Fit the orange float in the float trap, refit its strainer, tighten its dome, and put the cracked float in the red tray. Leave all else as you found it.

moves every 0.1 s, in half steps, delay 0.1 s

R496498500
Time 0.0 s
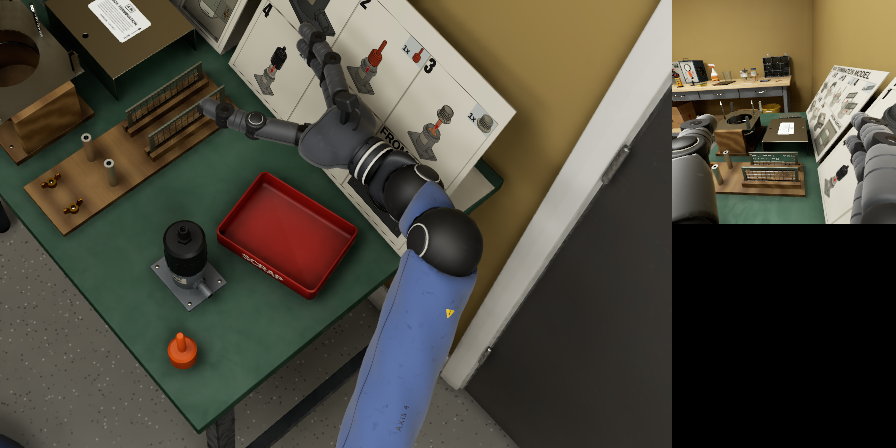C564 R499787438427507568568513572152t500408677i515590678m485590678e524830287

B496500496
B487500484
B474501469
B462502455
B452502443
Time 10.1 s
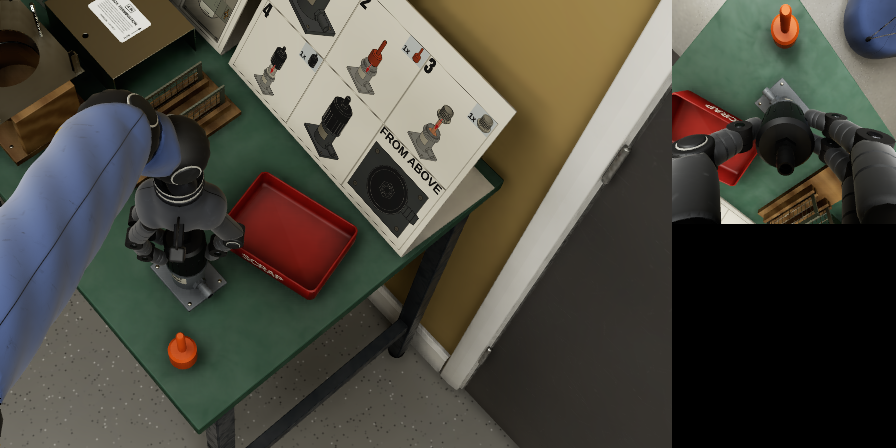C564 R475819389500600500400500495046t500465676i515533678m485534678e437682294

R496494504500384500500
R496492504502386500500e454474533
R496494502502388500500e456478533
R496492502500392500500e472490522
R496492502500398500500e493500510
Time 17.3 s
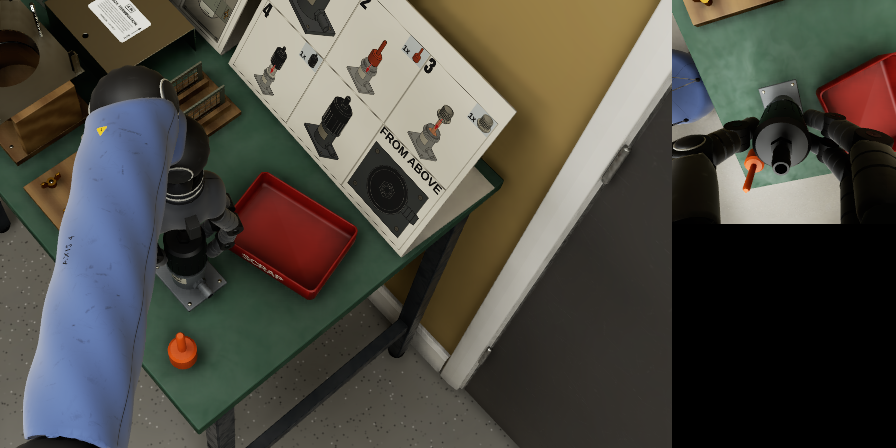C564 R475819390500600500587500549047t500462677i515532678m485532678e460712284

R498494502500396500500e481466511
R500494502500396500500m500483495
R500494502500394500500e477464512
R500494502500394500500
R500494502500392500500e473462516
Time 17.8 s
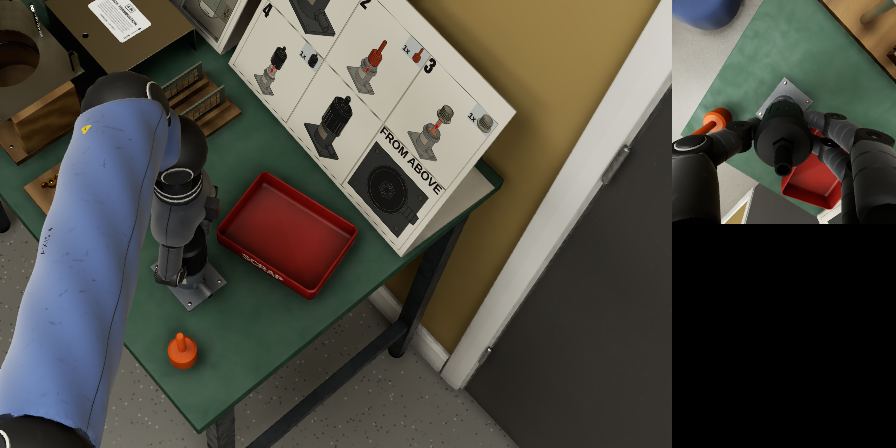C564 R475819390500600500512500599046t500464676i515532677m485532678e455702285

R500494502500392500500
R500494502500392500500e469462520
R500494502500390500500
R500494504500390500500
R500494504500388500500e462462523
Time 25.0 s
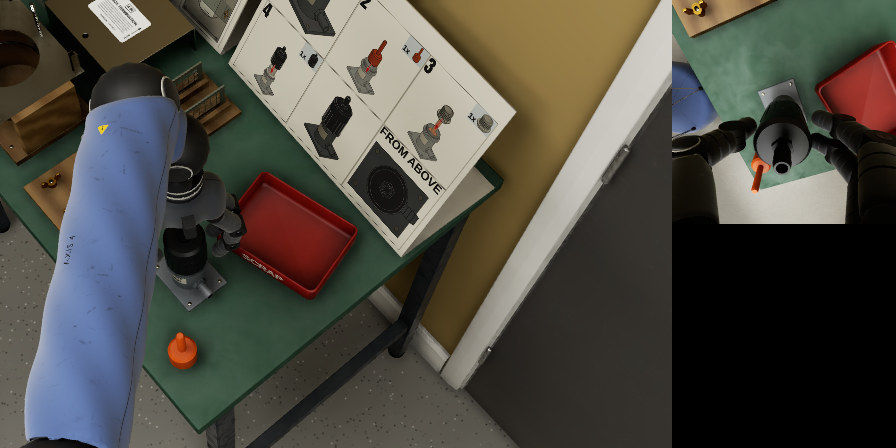C564 R475819390500600500595501532064t500456676i515542678m485542678e460714284

R496498502500508498500t500507500i500494500m500493500e496494504
R494498502500516498500t500512500i500489500m500488500e500504504
R494498502500512500500t500512500i500489500m500488500
R498498500500498500500t500498500i500489500m500488500
R500498500500464500500t500504499i500499500m500497499
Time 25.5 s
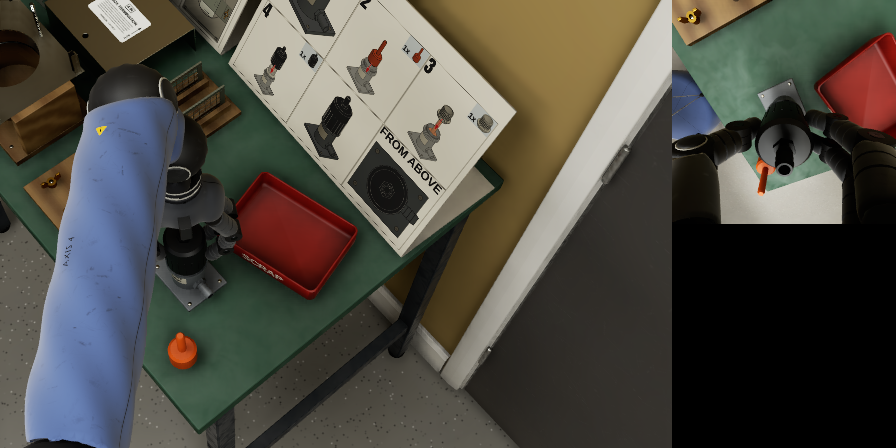C564 R475818390500600500597500526049t500462677i515533678m485533679e460714284

R498500502500428500500t500515496i500493498m500492497e489482507
R496498502500406500500t500526492i500488496m500487495
R498496500500398500500t500527492i500485496m500484496
R500496502500396500500m500482495e481468511
R500496502500396500500i500484495
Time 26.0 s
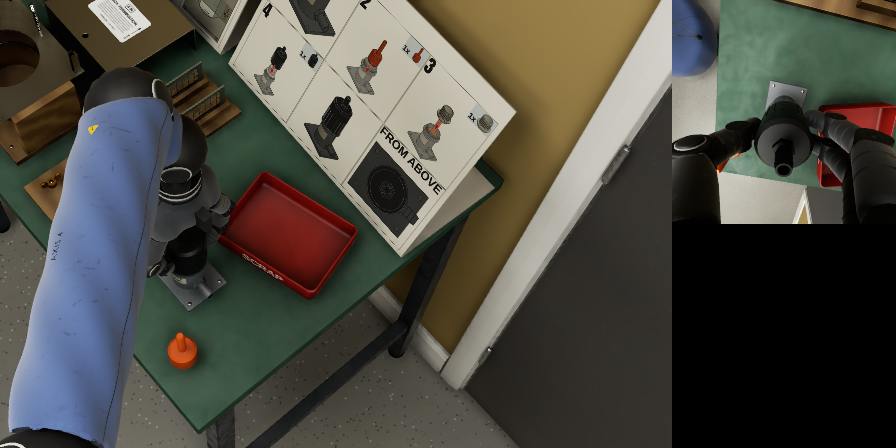C564 R475819390500600500548500588046t500463676i515532678m485533678e457706285

R500496502500394500500i500485496e477464514
R500496502500394500500
R500496502500392500500e473462516
R500494502500390500500
R500494504500390500500
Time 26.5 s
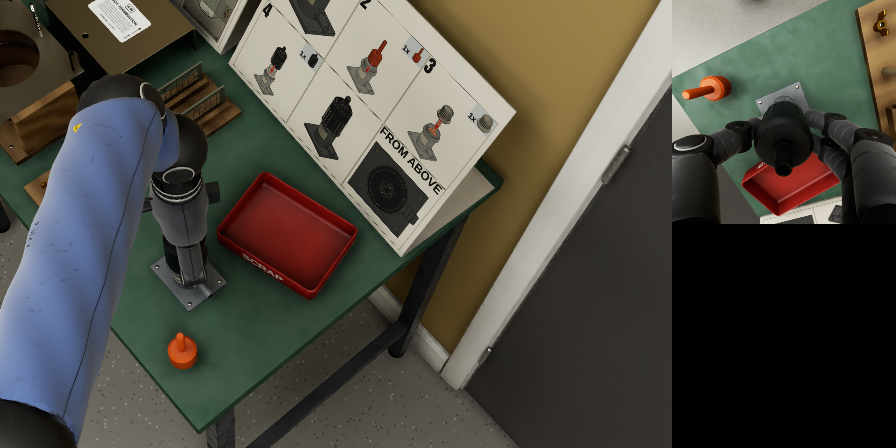C564 R475819390500600500454500589046t500464676i515532678m485533678e450696287

R500496504500392500500e469464520
R500494504500390500500
R500494504500388500500e462462523
R500494504502388500500
R498494504502386500500e458462525
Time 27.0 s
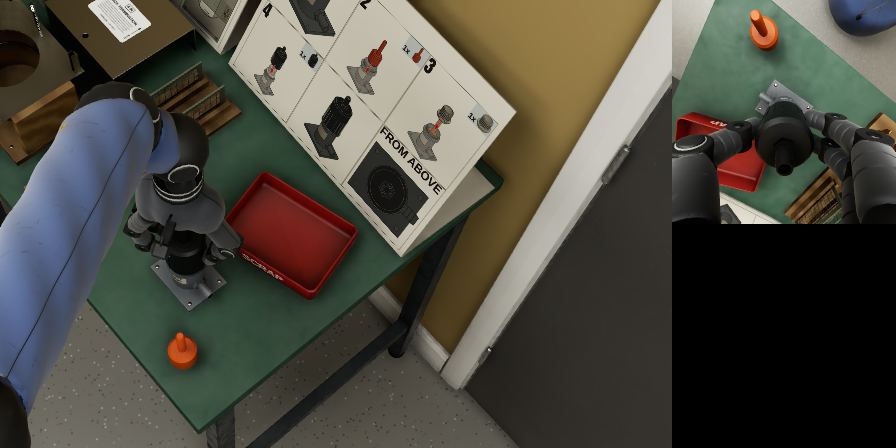C564 R475819389500600499400500509046t500464676i515532678m485533678e441685291

R498494504502386500500
R498494506500386498500
R498494504500386500500
R496494504502384500500i500483495e454472531
R496494504502388500500
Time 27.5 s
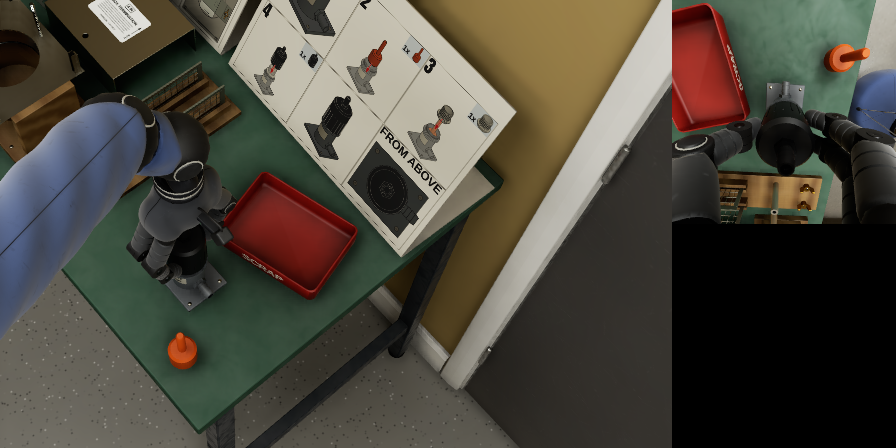C564 R475819390500600499443499418046t500465676i515533678m485534678e429676298

R496494502502394500500
R496492502500400500500e479494519
R496492502500402500500e493502508
R498492502500402500500e504506502
R498492500502402500500e506504500
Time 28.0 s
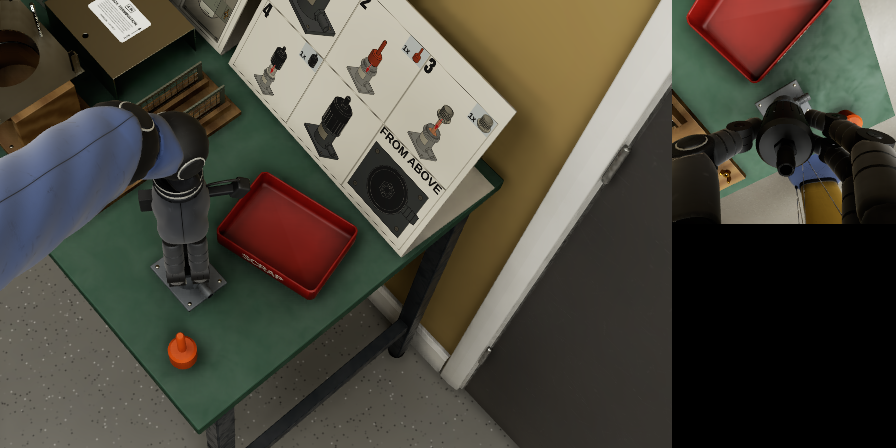C564 R475818390500600499532499405046t500465676i515533678m485534678e423673302

R498492500502402500500e504504500
R498492500500402500500e504506502
R498492500500402500500e506508502
R498492500500402500500e506506502
R500492500500402500500e506506502
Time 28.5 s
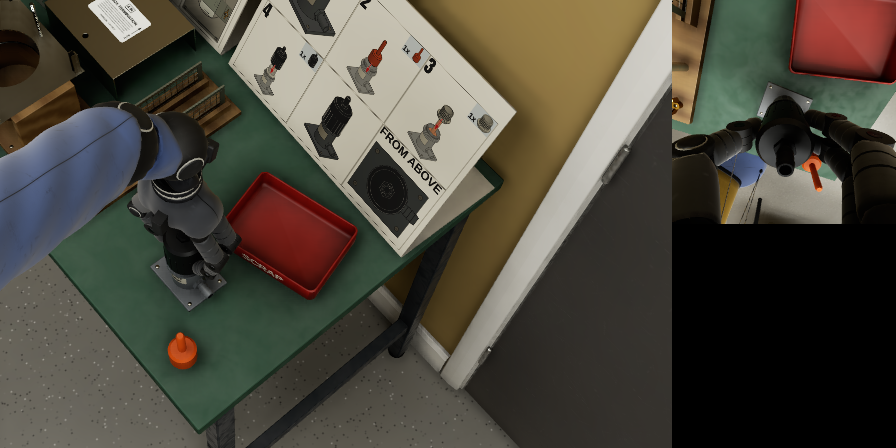C564 R475818390500600500594500467046t500465676i515533678m485533678e423672302

R500492500500402500500e506506502
R500492500500404500500e506508502
R500494500500408500500e504508502
R500498500500438500500
R498498500500474500500
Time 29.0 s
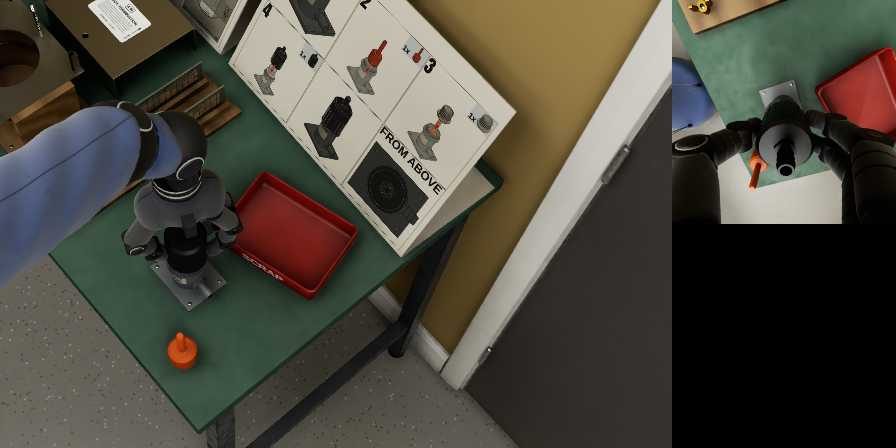C564 R475817390500600500590500544046t500464676i515532678m485533678e422672302

hold
hold
R500464502
R498430504500502500500
R491414509500506500500
